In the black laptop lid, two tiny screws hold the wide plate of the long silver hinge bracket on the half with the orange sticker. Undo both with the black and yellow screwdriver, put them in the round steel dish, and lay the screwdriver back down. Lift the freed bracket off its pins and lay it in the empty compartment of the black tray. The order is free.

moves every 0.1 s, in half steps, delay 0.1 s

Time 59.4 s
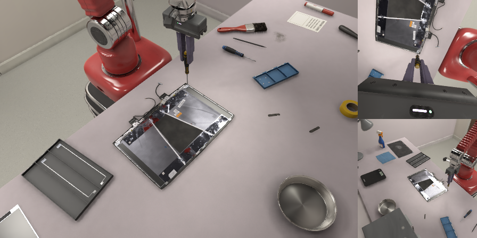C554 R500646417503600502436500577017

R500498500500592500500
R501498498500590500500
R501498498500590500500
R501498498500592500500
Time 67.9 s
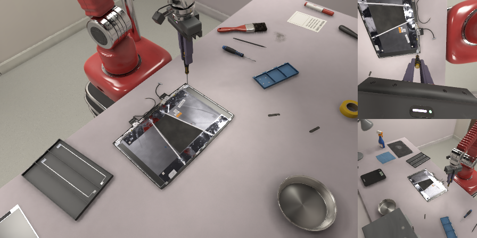C554 R500646417503600501466500594017

R500498500500590500500
R498498499500590500500
R499498497500592500500
R499496497500592500500
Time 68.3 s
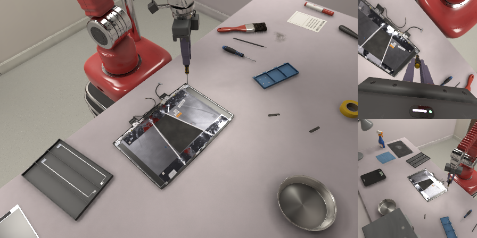C554 R500646416503600499541500591017

R498496499500590500500
R500498500500590500500
R500498500500590500500
R498498499500592500500
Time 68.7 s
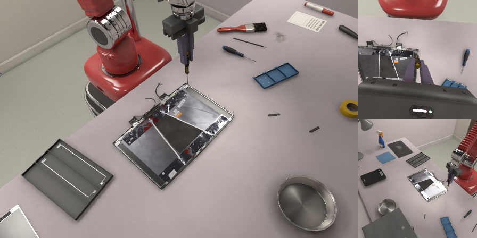C554 R500646416502600497585500552017

R497498498500592500500
R498498499500590500500
R497498501500590500500
R497498501498594499500
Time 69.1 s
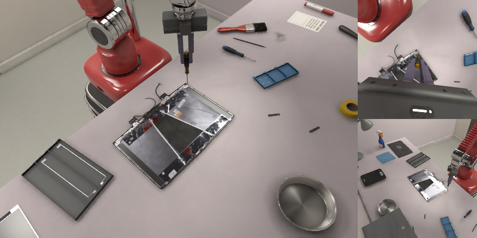C554 R499646416500600497599500486017

R499498502498594499500
R499498502500594500500
R497498501500596500500
R497498501500596500500
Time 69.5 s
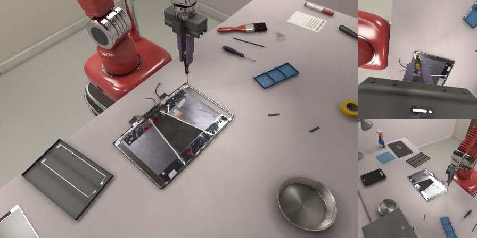C554 R499646416498600498566500425017

R499498502500594500500
R502500501500594500500
R501502503498596499500
R499504502498592499500
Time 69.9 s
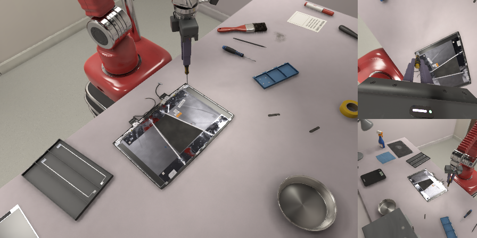C554 R499647417497600500491500400017

R499504502500558500500
R500504500500520500500
R500504500
R500502500500500500500
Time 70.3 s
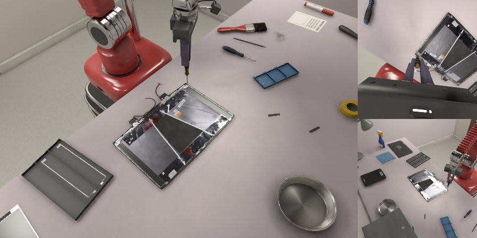C554 R499648417497600500474500403017

R500500500
hold
hold
hold
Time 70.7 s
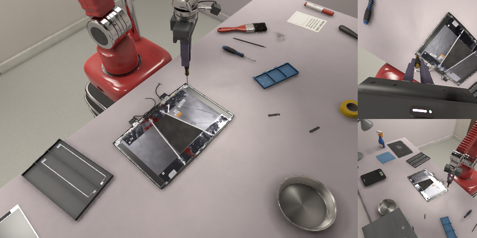C554 R499648417497600501474500403017

hold
hold
R497502501
R497502501500494500500
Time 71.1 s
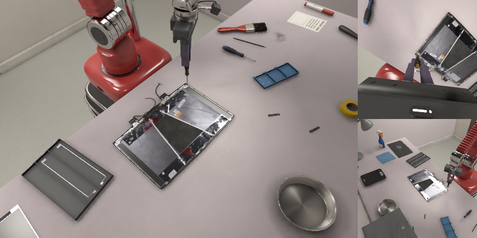C554 R499648417497600501474500403017

R498504499500460500500
R500504500499422502500
R501504498499404502500
R499504497500402500500
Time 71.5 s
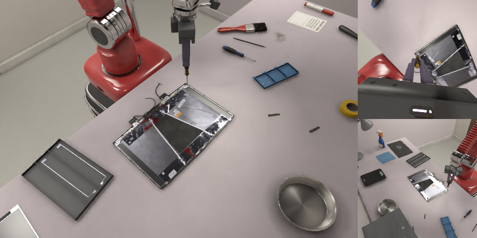C554 R499648416496600499522499402017

R499504497500404500500
R501504498500404500500
R501504498500404500500
R501504498500404500500
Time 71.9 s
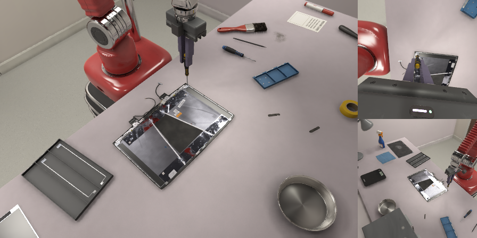C554 R499648416498600497580500441017

R503504499500404500500
R503504499500406500500
R502504501501408498500
R502504501501408498500
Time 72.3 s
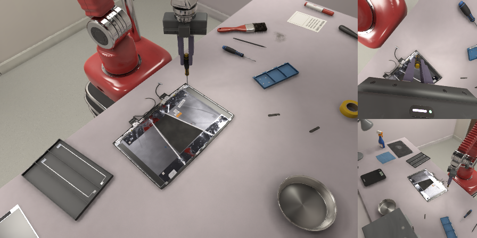C554 R500648416500600497600500506017

R502504501501408498500
R502504501501408498500
R502504501501408498500
R503504502500408500500
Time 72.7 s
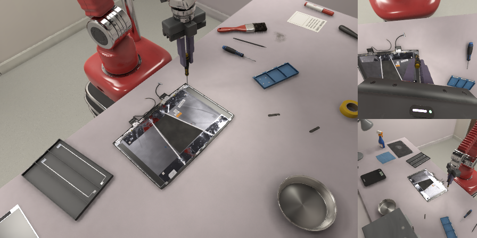C554 R500648416502600498567500574017

R502504504500408500500
R501504503501408498500
R501504503501408498500
R501504503501408498500
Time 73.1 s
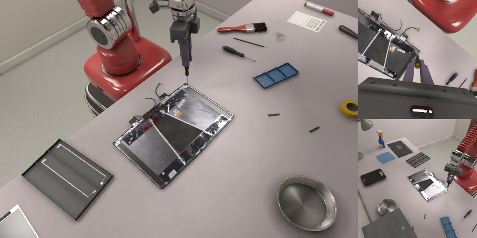C554 R500648416503600499513500599017

R501504503501408498500
R501504503503408499500
R499504502503408499500
R498504503501406498500
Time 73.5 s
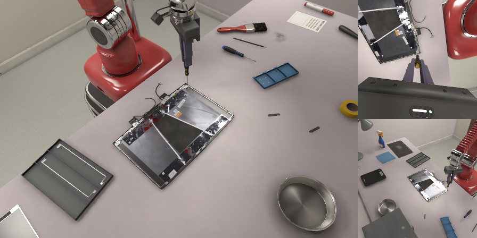C554 R500648417502600502448499585017

R498504503501404498500
R498504503500404500500
R499504502502404501500
R497504501502404501500
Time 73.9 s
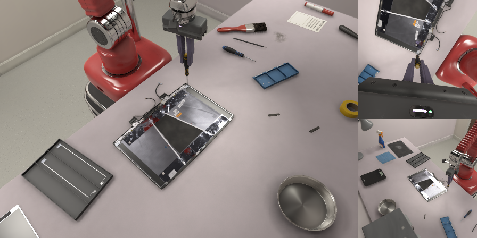C554 R500648417500600503405500530017

R497504501503402499500
R496504502501400498500
R497504501500400500500
R497504501502400501500
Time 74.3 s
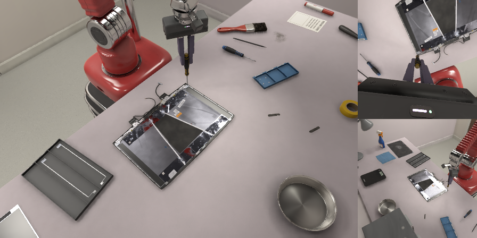C554 R499648417498600502409500458017

R498504499502422501500
R497504501500462500500
hold
R499504502500498500500
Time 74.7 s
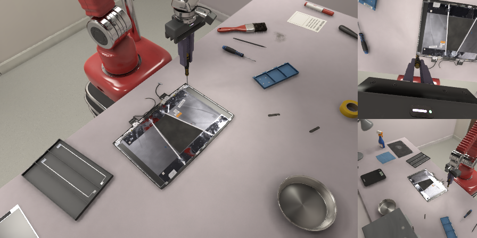C554 R499648417498600502429500430017

hold
hold
R500494500
R500486500500506500500
R500484500500542500500
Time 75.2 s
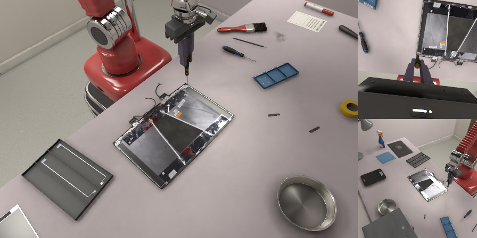C554 R499647417497600502429500430017

R502490501500580500500
R502496501500596500500
R500498500500598500500
R500498500500598500500
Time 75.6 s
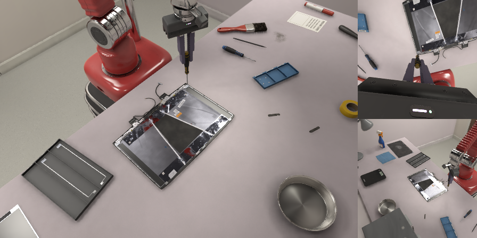C554 R499646417499600503402500480017

R502496501500596500500
R502496501500594500500
R503498499499594502500
R503498499499594502500
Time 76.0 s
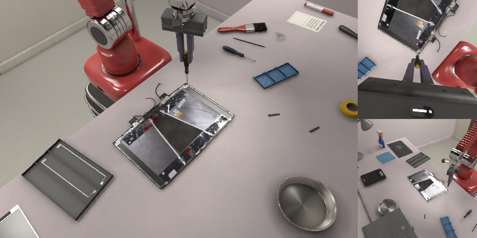C554 R500646417502600503413500550017

R503498499500592500500
R500498500498592499500
R498498499500592500500
R501498498500592500500
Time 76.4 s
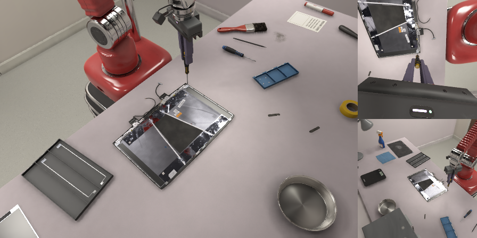C554 R500646417503600501474500597017

R501498498500590500500
R498498499500590500500
R498496499500592500500
R499496497500592500500
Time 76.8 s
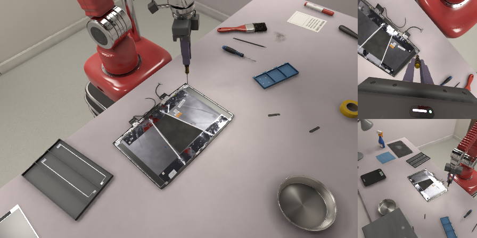C554 R500646416503600499533499594017

R499498497500590500500
R500498500500590500500
R500498500500590500500
R498498499500590500500
